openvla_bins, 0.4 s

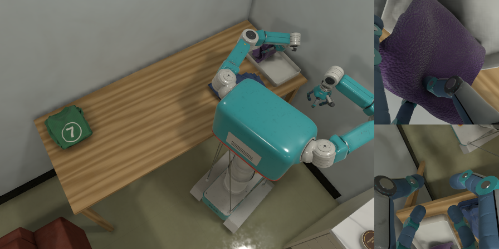R 656 -118 1532, 0 47 88, -84 -47 26, 42, tips 0 -28 124, 28 0 123, 0 28 123, -28 0 123. L 539 -485 1890, -29 -4 96, 42 89 17, 4, tips 0 -12 115, 75 0 122, 0 -30 122, -76 0 122. Base. Camera 2351, 0 -47 -88

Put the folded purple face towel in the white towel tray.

128 128 128 128 128 128 86 128 128 128 128 128 128 128 128 128 128 128 128 133 138 131 130 127 128 0 128 128 128 128 128 128 128 128 128 128 128 128 128 128 128
